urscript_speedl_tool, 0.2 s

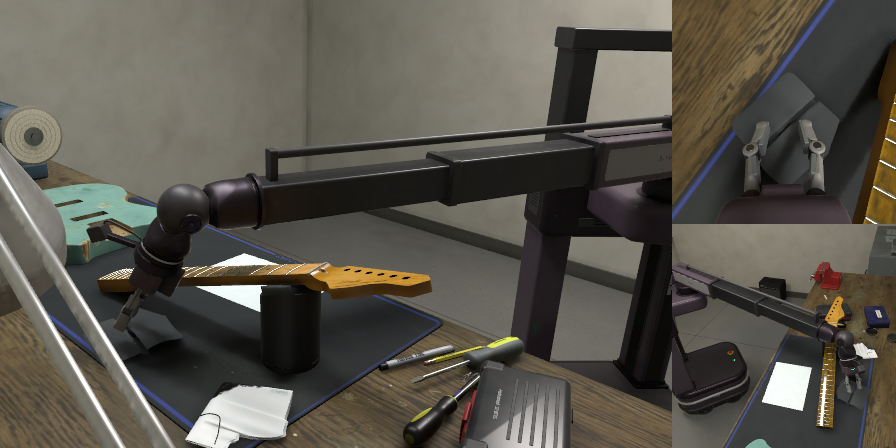R -298 441 793, -49 87 2, 4 0 100, 33. Camera 484, 1 34 94, 100 -3 0

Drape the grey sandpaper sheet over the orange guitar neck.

speedl(in_tool([-0.006, 0.000, 0.011, 0.00, 0.00, 0.00]), a=5)
rq_move(136)
